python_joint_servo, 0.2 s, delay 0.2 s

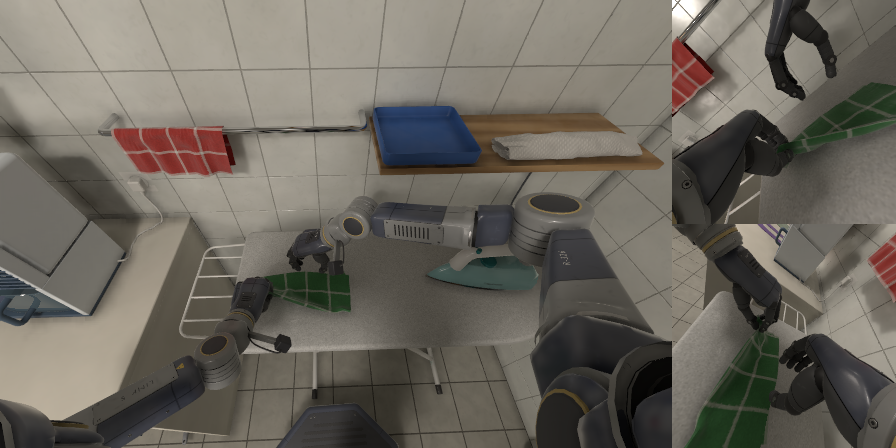R joints 23 74 -105 81 87 -37 -19, 472 38 976, 0 0 -100, 27 96 0, 45, tips 15 17 124, 21 77 126, 4 77 125, -12 78 122, -28 80 109. L joints 88 45 -142 110 -38 -45 83, 422 150 934, 40 -5 -92, -91 13 -40, 0, tips 18 -44 123, 19 -56 126, 5 -49 124, -12 -44 120, -27 -53 109. Torso joints 726. Base. Camera 110 -4 1582, 64 -4 -77, -7 -100 0
right.servo_j([0.400, 1.290, -1.839, 1.420, 1.523, -0.648, -0.326])
right.gripper.move(0.045)
right.move_thumb(0.015, 0.017, 0.124)
right.move_index(0.021, 0.077, 0.126)
right.move_middle(0.004, 0.077, 0.125)
right.move_ring(-0.012, 0.078, 0.122)
right.move_little(-0.028, 0.080, 0.109)
left.servo_j([1.543, 0.783, -2.478, 1.922, -0.661, -0.784, 1.456])
left.gripper.move(0.000)
left.move_thumb(0.018, -0.044, 0.123)
left.move_index(0.019, -0.056, 0.126)
left.move_middle(0.005, -0.049, 0.124)
left.move_ring(-0.012, -0.044, 0.120)
left.move_little(-0.027, -0.053, 0.109)
torso.move(0.726)
base.move(0.000, 0.000, 0.000)

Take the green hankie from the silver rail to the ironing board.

right.servo_j([0.288, 1.245, -1.724, 1.232, 1.709, -0.780, -0.692])
right.gripper.move(0.046)
right.move_little(-0.028, 0.079, 0.109)
left.move_thumb(0.018, -0.065, 0.112)
left.move_index(0.019, -0.038, 0.119)
left.move_middle(0.005, -0.044, 0.121)
